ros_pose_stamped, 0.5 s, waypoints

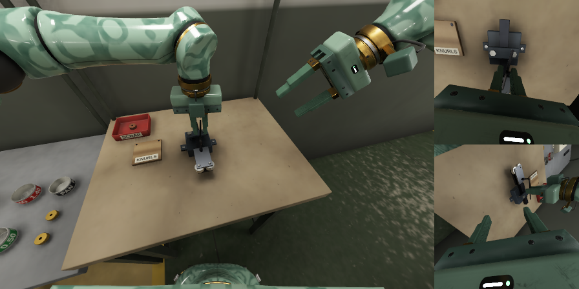R 474 -170 201, 0 64 -77, 1 77 64, 70. L 485 49 103, 0 1 -100, 8 -100 -1, 16. Base. Camera 186 0 390, 65 0 -76, 0 -100 0
right_pose: {position: {x: 0.4739, y: -0.1697, z: 0.2007}, orientation: {x: 0.003, y: 0.940, z: 0.340, w: 0.001}}
right_gripper: {position: 0.0704}
left_pose: {position: {x: 0.4851, y: 0.0495, z: 0.1033}, orientation: {x: -0.999, y: -0.040, z: 0.002, w: 0.005}}
left_gripper: {position: 0.0158}
base: {forward: 0.0000, left: 0.0000, turn_left: 0.000}

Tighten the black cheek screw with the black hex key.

right_pose: {position: {x: 0.4739, y: -0.1697, z: 0.2008}, orientation: {x: 0.003, y: 0.940, z: 0.340, w: 0.001}}
left_pose: {position: {x: 0.4845, y: 0.0513, z: 0.1240}, orientation: {x: -0.999, y: -0.040, z: 0.001, w: 0.005}}
